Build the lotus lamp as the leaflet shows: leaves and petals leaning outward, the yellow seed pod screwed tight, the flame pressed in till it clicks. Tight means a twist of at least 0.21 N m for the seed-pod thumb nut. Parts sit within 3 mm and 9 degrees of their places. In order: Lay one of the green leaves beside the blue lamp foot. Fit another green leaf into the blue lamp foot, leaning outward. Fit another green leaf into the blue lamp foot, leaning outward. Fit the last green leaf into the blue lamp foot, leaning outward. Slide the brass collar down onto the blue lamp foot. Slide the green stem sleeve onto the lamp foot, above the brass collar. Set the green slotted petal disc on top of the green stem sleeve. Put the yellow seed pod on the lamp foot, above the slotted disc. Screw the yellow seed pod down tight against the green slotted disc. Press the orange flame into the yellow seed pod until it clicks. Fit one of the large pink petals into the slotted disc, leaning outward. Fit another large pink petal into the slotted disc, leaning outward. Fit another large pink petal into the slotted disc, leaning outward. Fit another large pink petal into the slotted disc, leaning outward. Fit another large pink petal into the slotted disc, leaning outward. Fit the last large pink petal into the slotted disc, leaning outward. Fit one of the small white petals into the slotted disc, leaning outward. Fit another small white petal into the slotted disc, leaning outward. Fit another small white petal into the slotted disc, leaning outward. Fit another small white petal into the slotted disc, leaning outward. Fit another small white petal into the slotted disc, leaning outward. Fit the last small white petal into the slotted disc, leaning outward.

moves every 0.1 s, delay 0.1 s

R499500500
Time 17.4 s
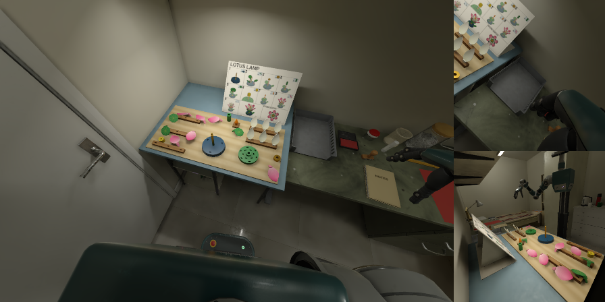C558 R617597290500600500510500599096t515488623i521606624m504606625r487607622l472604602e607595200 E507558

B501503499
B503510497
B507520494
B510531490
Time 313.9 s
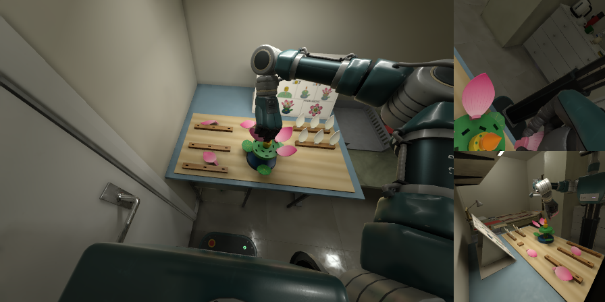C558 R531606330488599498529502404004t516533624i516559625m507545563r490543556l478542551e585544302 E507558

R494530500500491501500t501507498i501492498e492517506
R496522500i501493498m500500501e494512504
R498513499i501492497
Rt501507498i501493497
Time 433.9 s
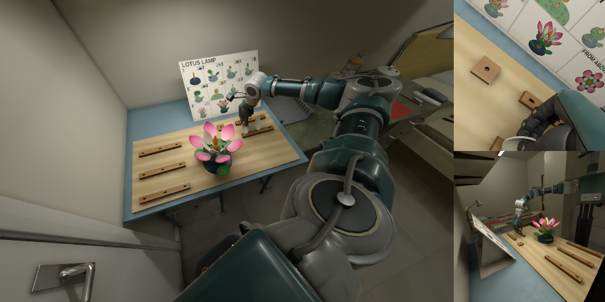C556 R521637385513593467471535589000t515541625i524554625m507553625r490540565l478539559e582559325 E463555

R500496498m499492496r500500497l501501497
R500492498r500500497
R499482498501503500500i498494497r500500497l500500498
R499470497501507500500r500500497l500500498
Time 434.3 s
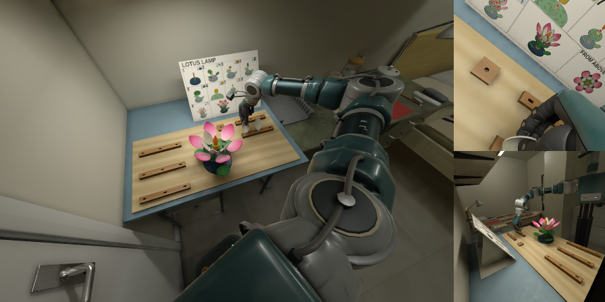C556 R521635385513594467472535589000t515542625i524554625m506553625r490540561l479540555e582558325 E463555

R498457495501514500500
R497448493501522501500r500501497l500501498
R497443492502528500500
R496440490502531500500
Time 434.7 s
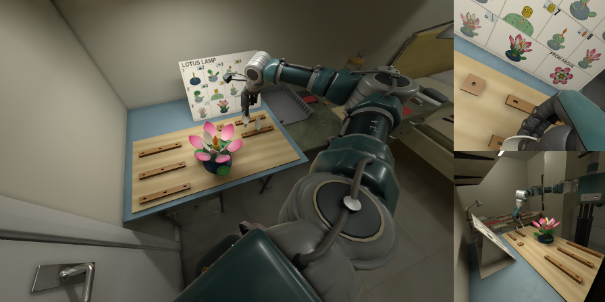C555 R520616383504594467494533594000t515542625i523554625m506553625r490541558l479541553e585556323 E463555

R492445485502533499500r499501499l500501499
R488455478502533499500
R482469467502533499500
R477482456501533499500r500502499l500500499e486492509
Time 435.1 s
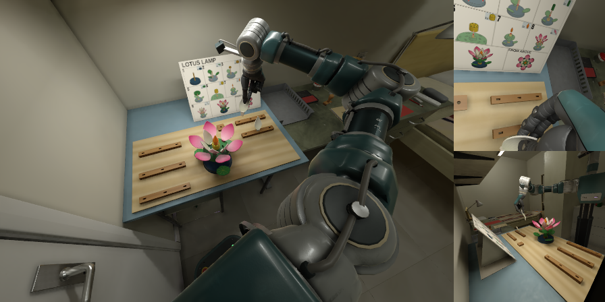C555 R516595377489596472539530587000t515542625i523554625m506553625r490542557l478542552e583553324 E463555

R473494449501533498500e481493513
R471502447501534497500e476495516
R474512451501532497500
R479521459500529498500
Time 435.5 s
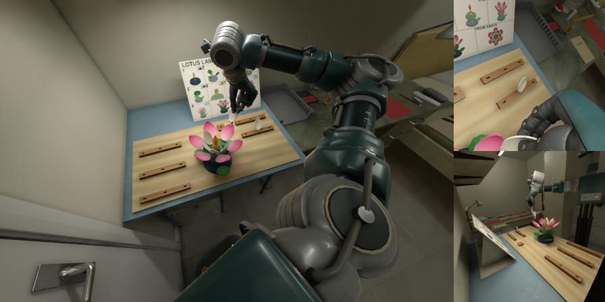C555 R505593356480597483577526559000t515542625i523554625m506553625r490543556l478542551e576550330 E463555

R485529469499523498500e482504510
R490533480499516499500e488501506
R495528489500509499500e495501503
R498519495
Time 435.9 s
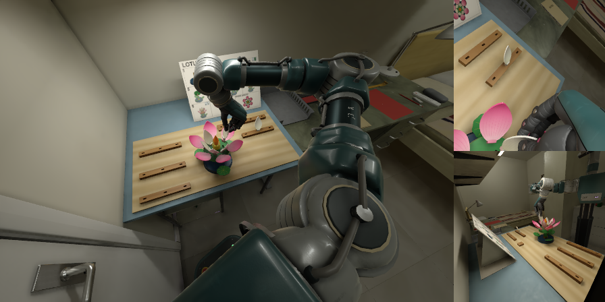C555 R500605346478597489591524533000t515542625i523554625m506553625r490543556l478542551e568551334 E463555

R499509497
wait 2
R500500499
hold
R500500499500498501500
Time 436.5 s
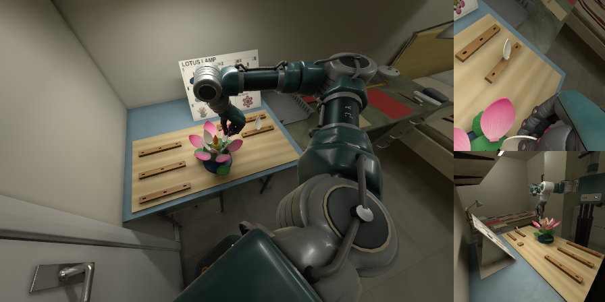C555 R500608345479597490592523532000t515542625i523554625m506553625r490543556l478542551e567551335 E463555

R500501499500494501500
R500502499500491502500
R500502499500490502500
R501502500500492501500
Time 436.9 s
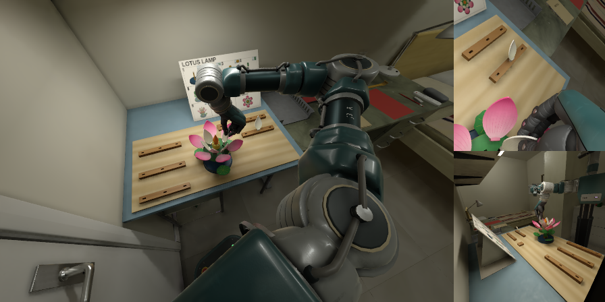C555 R500609345478597488589525539000t515542625i523554625m506553625r490543556l478542551e569552334 E463555

R500502499
R500504499
R499505498
R500504498
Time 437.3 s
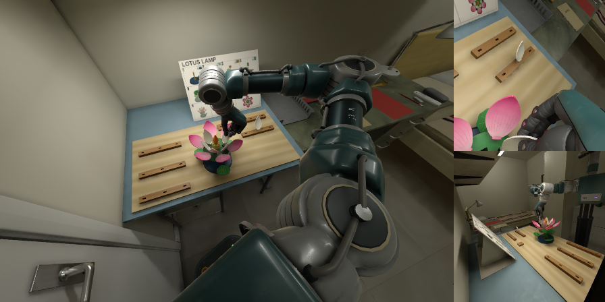C555 R500611346478597486585526545000t515542625i523554625m506553625r490543556l478542551e570552333 E463555

hold
hold
hold
R499500498
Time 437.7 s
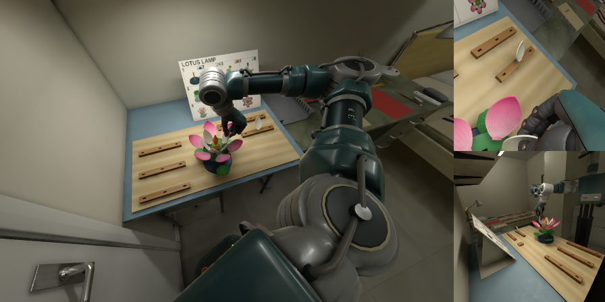C555 R500611346478597486585526545000t515542624i523554625m506553625r490543556l478542551e570553334 E463555

R499497498500501500500
R498497497499504500500
R498497497499507500500
R499499497499506500500
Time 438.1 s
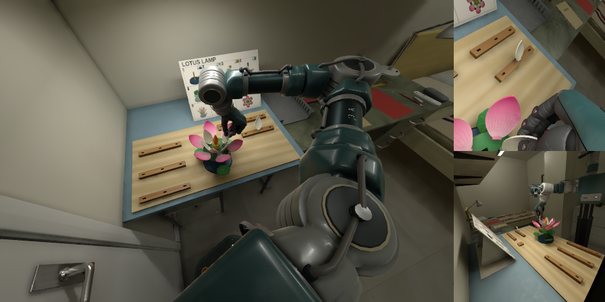C555 R500610345478596486586526543000t515542625i523554625m506553625r490543556l478542551e569552334 E463555

R500502498
R500504498
R500505498i499495498
hold
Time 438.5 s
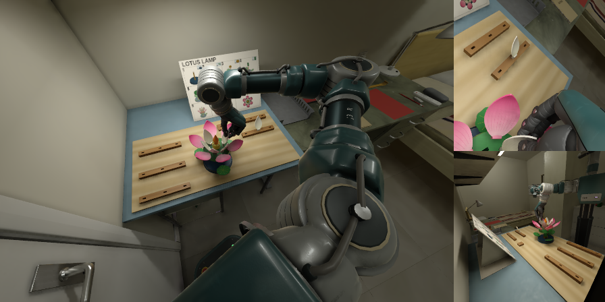C555 R500611345477596486589527538000t515542625i523554625m506553625r490543556l478542551e569553334 E463555

hold
hold
R500501499
R500504499
R500506499
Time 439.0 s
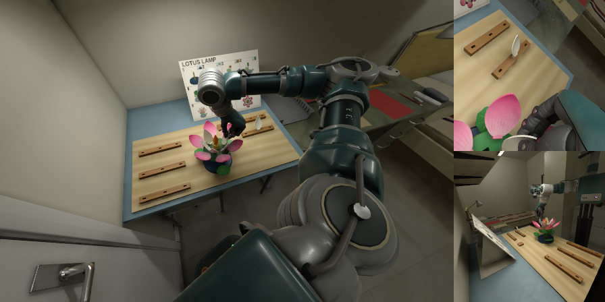C555 R500612345477596486588527538000t515542624i524554625m506553625r490543556l478542551e569553334 E463555

R500506499
hold
hold
hold
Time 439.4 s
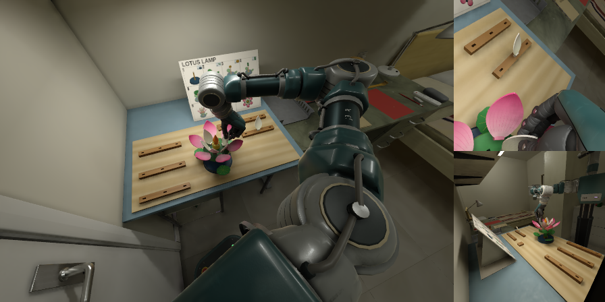C555 R500614345477596486589527538000t515542624i524554625m506553625r490543556l478542551e569554334 E463555

Rt500510496i499496499m500494497
Rt500504499i500499500m500498499
Rt500499500i500501500m500501500
Rt500499500i500501500
Rt500498500i500502500m500502500
Rt500498500i500503500m500502500
Rt500493500i500506500m500506500r500499501l500499501
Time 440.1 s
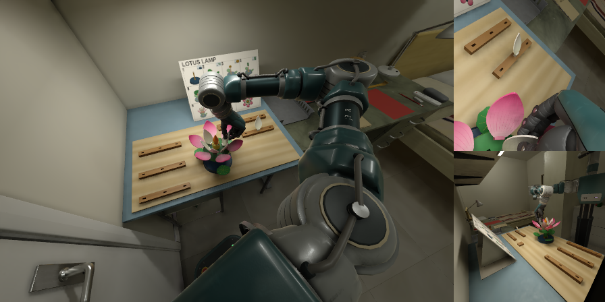C555 R500615345477596486589527538001t515539625i524556625m506555625r490543556l478542551e569554334 E463555

Rt500490500i500509500m500509500r500499502
Ri500506500r500498506l501498505
Rr500499504l501499504
Rr500499506l501499506
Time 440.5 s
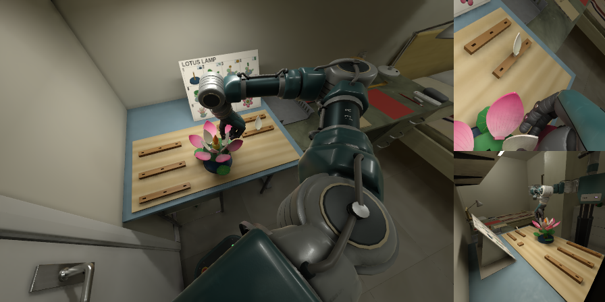C555 R500615345477596486589527538019t515530625i524564625m506564625r490541560l478540554e569554334 E463555

Rr500499505
Rr500499503l501499503
Rr500500502
R500499500r500500501l500500501
R500495503
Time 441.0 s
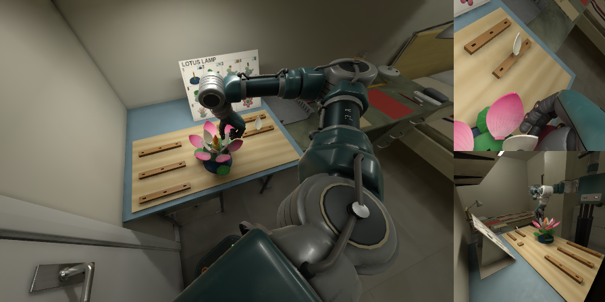C555 R500615345477596486589527538020t515529625i524564625m506565625r490540565l479539559e569554334 E463555

R501490508500499500500
R504480516500496500500
R508471524500491500500
R516467530500483501500
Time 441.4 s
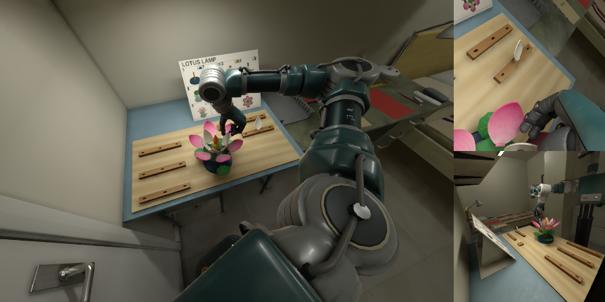C555 R501610350477596486588527540020t515529625i524564625m506565625r490540566l479539560e570553333 E463555

R524469536500475502500e524491485
R533478541500469502500
R539488545499465502500
R542496548499463501500
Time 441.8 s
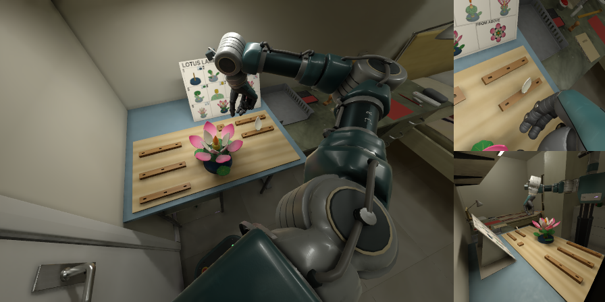C555 R510599365481596477568529567020t515529625i524564625m506565625r490540566l479539560e579551328 E463555

R541501548499463501500
R537512543499463501500
R531523536499464501500
R523537526499465501500
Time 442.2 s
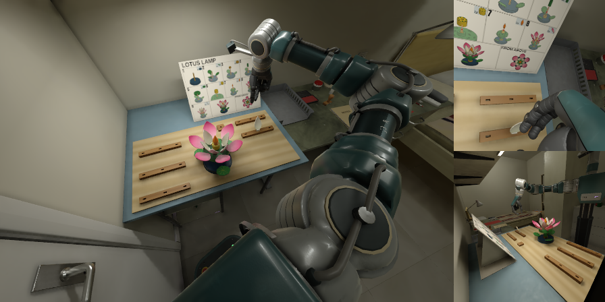C555 R527600385494594467523533591020t515529625i524564625m506565625r490540566l479539560e586552322 E463555

R515546518499467501500
R509547510500474500500
R505540505500481500500
R502527501500489500500
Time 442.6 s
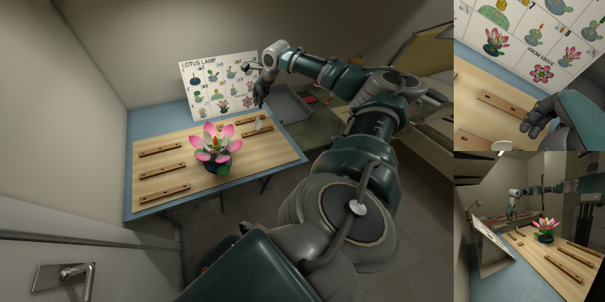C556 R536617394509594466480535591020t515529625i524564625m506565626r490540566l479539560e586555322 E463555

R501515500
R499506498501499500500
hold
hold
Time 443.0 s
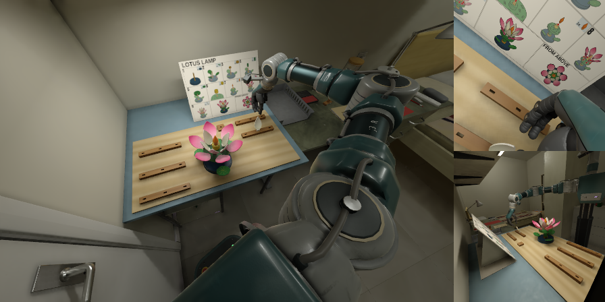C556 R537625395512593467471536589020t515529625i524564625m506565626r490540566l479539560e585556323 E463555

hold
R500505497
R501511494
R501517492
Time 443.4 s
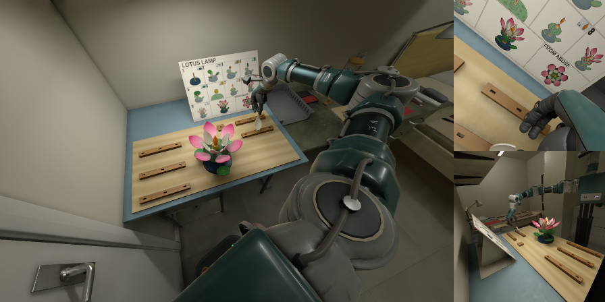C556 R537626395512594467471535589020t515529625i524564625m506565626r490540566l479539560e585556323 E463555

R502520491
R502519491
R502514493
R501509495
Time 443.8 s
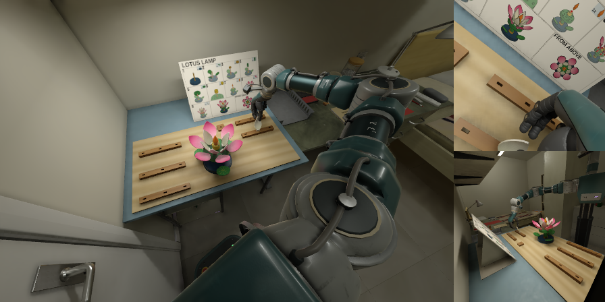C556 R537633392512594467471535589020t515529625i524564625m506565626r490540566l479539560e586557322 E463555

R500504496
R500501497
hold
hold
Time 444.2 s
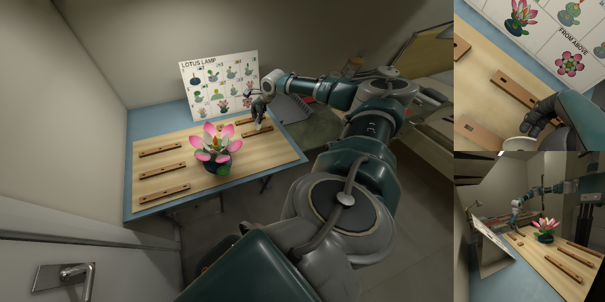C556 R538637391512594467471535589020t515529625i524564625m506565626r490540566l479539560e586558321 E463555

hold
Rt500506500i500496500m500495500
hold
Rt500506500i500495500m500494500
Rt500506500i500495500m500494500
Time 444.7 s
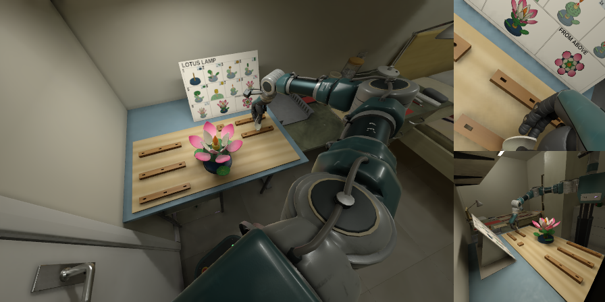C556 R538637391512594467471535589011t515534625i524561625m506560626r490540566l479539560e586558321 E463555

Rt500506500i500495500m500494500
Rt500506500i500495500m500494500
Rt500505500i500495500m500495500
Rt500502499i500495500m500499499
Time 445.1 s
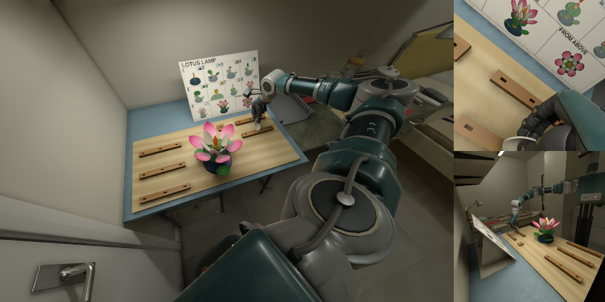C556 R538637391512594467471535589000t515540625i524555625m506554626r490540566l479539560e586558321 E463555

Rt500506498i499499499m500497498
Rt501511496i499497498m499495497r500500498l500500498
Rt502516493i498496497m499492496r500500497l501500497
Ri499494498r500500497
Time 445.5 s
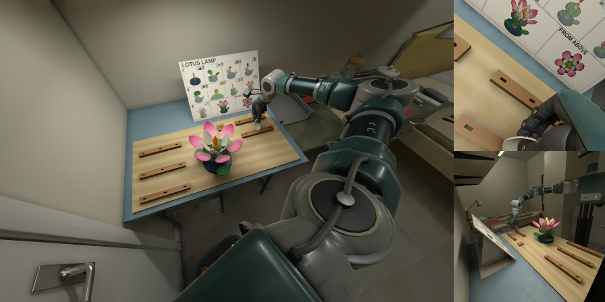C556 R538637391512594467471535589000t515541625i524554625m506553626r490540565l479539558e586558321 E463555

Rt501514495r500500497l501501497
Ri499494498r500500497
Rr500500497l500500498
Rr500500497l500500498
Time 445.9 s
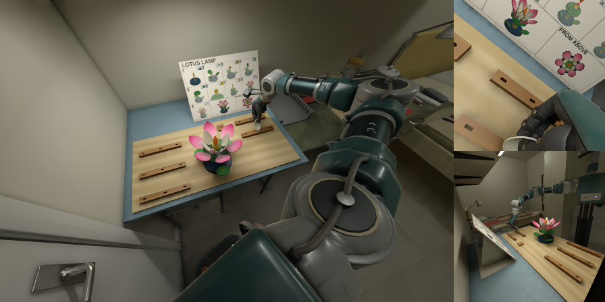C556 R538637391512594467471535589000t515542624i524553625m506553625r490540561l479540555e586558321 E463555

hold
R499497499r500501497l500501498
R499492499
R499482498
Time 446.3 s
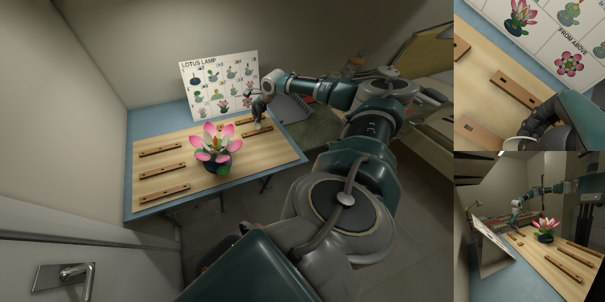C556 R538636391512594467471535589000t515542624i524553625m506553625r490541558l479540553e586558321 E463555

R498469496501502500500r499501499l500501499
R496457495501504500500
R494448493501506501500
R491443492502508501500r500502499
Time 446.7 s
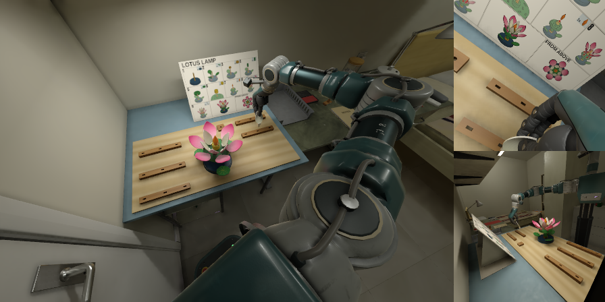C556 R536622390511594468474534590000t515542624i524553625m506553625r490542557l478541551e589556319 E463555

R490440491502509500500
R486445488501509500500
R479455483501509500500
R470469476502509500500
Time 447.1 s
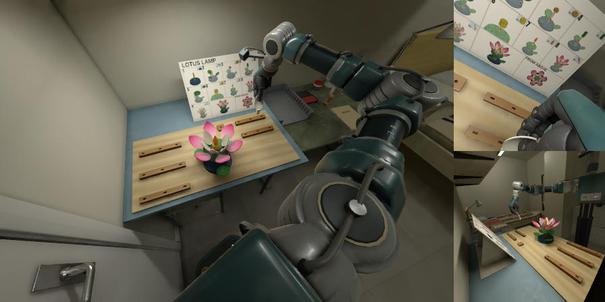C555 R531599386506595469486531594000t515542624i524553625m506553625r490543556l478542551e590553318 E463555

R462482468502509500500
R456492463502509500500
R452498461501509500500
R451501461501509499500
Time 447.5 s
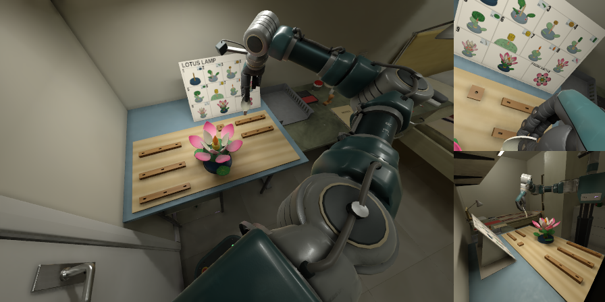C555 R515592373502596472499528596000t515542624i524553625m506553625r490543556l478542551e587553321 E463555

R453505462502509499500
R458512465502508500500
R465522470501508500500
R474529478501507500500
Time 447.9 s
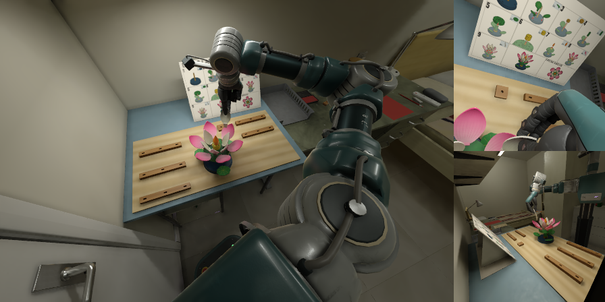C555 R496596358499597475512525596000t515542624i524553625m506553625r490543556l478542551e576554330 E463555

R484531486
R493526492500502501500
R498518495e501486501
R499509497
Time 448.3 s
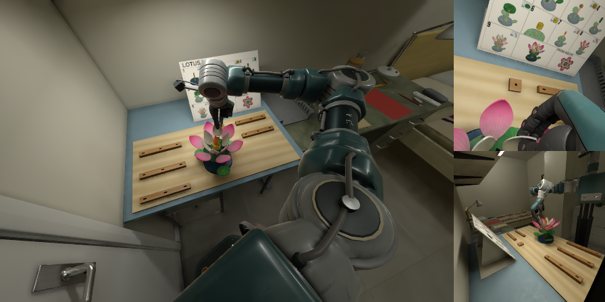C556 R490608352498597475517525595000t515542624i524553625m506553625r490543556l478542551e570558333 E463555

hold
R500501499
hold
hold
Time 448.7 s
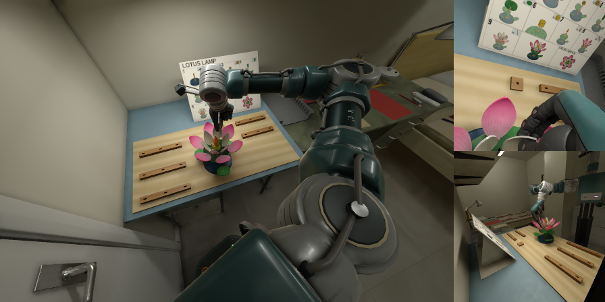C555 R490610353497597475517525595000t515542624i524553625m506553625r490543556l478542551e570554333 E463555

R499501500498496499500
R499503501496493499500
R499504501496495500500
R500503500
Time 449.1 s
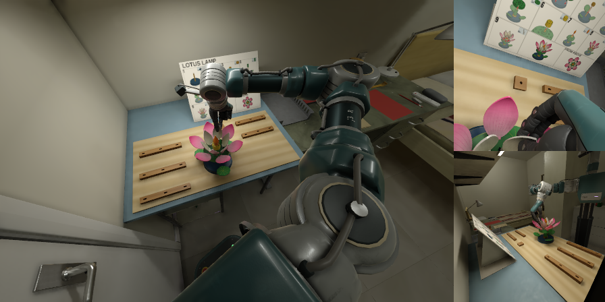C555 R490611353500596472512528595000t515542624i524553625m506553625r490543556l478542551e570554333 E463555

R500504498
R500504498
R500503498
hold
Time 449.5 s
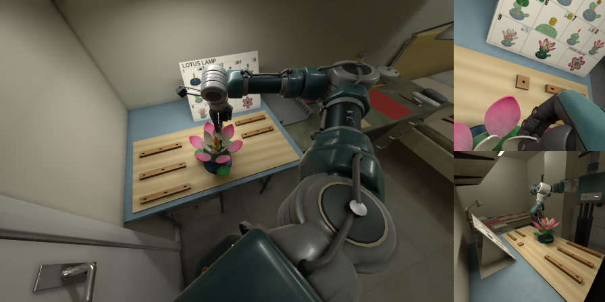C555 R490613353500596471511529595000t515542624i524553625m506553625r490543556l478542551e570555333 E463555

hold
hold
R500501498
R500503498
R500506498
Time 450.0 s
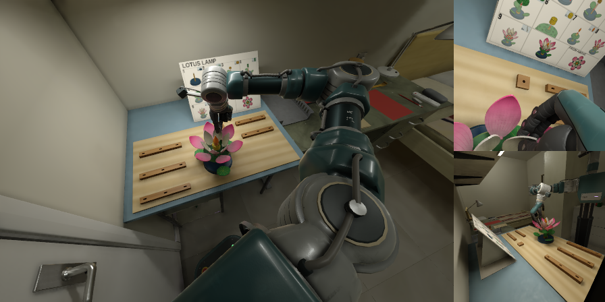C555 R490614353500596471511529595000t515542624i524553625m506553625r490543556l478542551e570555333 E463555

R500506498
R500504498
hold
hold
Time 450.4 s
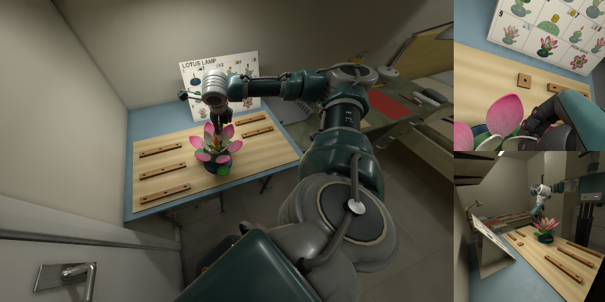C555 R490616353499596471511529595000t515542624i524553625m506553625r490543556l478542551e570556333 E463555

Rt500511496i499496498m500494497
Rt500504499i500499499m500498499
Rt500499500i500501500m500501500
Rt500499500i500501500
Rt500498500i500502500m500502500
Rt500498500i500502500m500503500
Rt500494500i500506501m500506500r500499501l500499501
Rt500489500i500511501m500510500r500500503l500499504
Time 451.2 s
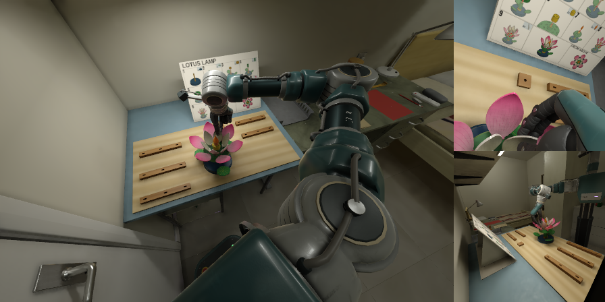C555 R490616353500596471511529595002t515539625i524556625m506556626r490543556l478542551e570556333 E463555

Rt500490500i500509500m500509500r500499505l500499503
Rr500497505l501499506
R500499499r500498505l501499504
Rr500499505l501499504
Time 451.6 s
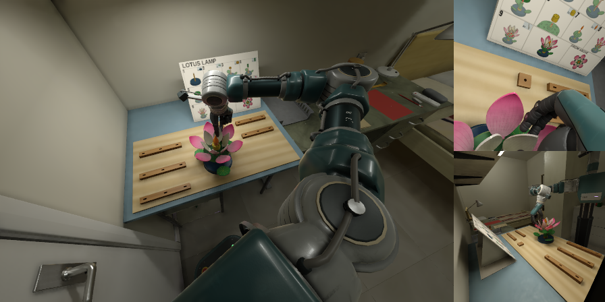C555 R490616353500596471511529595023t515528625i524566625m506566626r490541561l478540556e570556333 E463555

Rr500500502
Rr500500502
R500498499
R500494500e501495500
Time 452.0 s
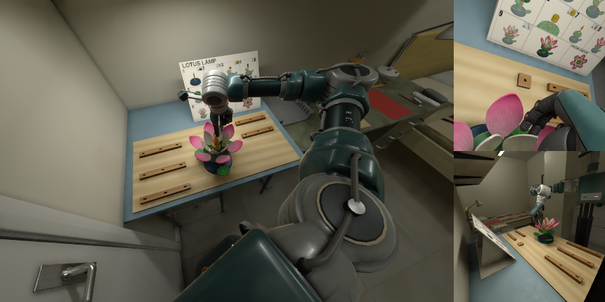C555 R490616353500596471511529595024t515528625i524567625m506567626r490540565l479539559e570556333 E463555

R500488502
R505479504
R512472506
R525470505
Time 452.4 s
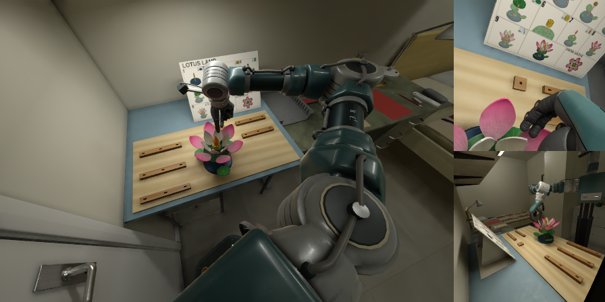C555 R492609355499596471511529595024t515528625i524567625m506567626r490540566l479539560e571553333 E463555

R537471504
R549473503
R554475501
R551478501
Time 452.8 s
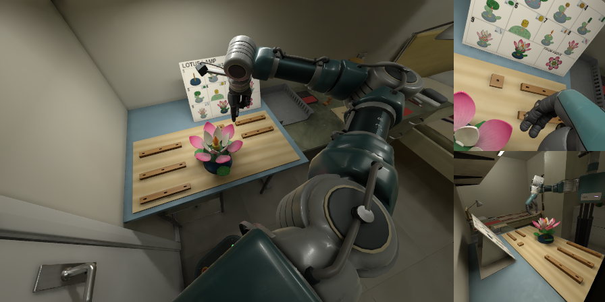C555 R509598357499596471511529595024t515528625i524567625m506567626r490540566l479539560e584552324 E463555

R544482501
R531487501
R519492500
R508496499
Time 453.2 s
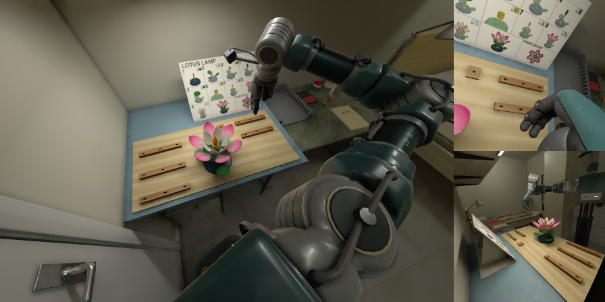C555 R525591358499596471511529595024t515528625i524567625m506567626r490540566l479539560e595553312 E463555

hold
hold
hold
hold
